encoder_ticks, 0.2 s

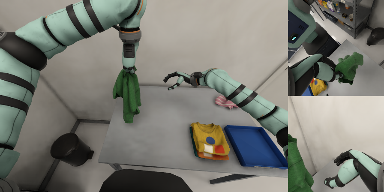R joints 50 52 -41 96 107 -46 47, 528 -81 309, -20 78 -60, 96 28 5, 49, tips 13 9 104, 17 70 105, 4 70 105. L joints 98 43 -60 91 157 -137 -54, 459 87 436, 56 3 -83, 83 4 56, 0, tips 16 -34 105, 16 -47 105, 3 -37 104. Torso joints 341. Base. Camera 96 5 671, 68 6 -73, 8 -100 0
2622,2637,1576,3139,3266,1520,2587,49,13,9,104,17,70,105,4,70,105,3162,2540,1364,3078,3838,495,1433,0,16,-34,105,16,-47,105,3,-37,104,341,0,0,2048

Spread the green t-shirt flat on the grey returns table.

2687,2582,1570,3040,3389,1407,2508,44,13,13,104,17,67,105,4,68,105,3163,2541,1364,3079,3838,495,1433,0,15,-52,97,17,-36,101,4,-34,102,341,0,0,2048
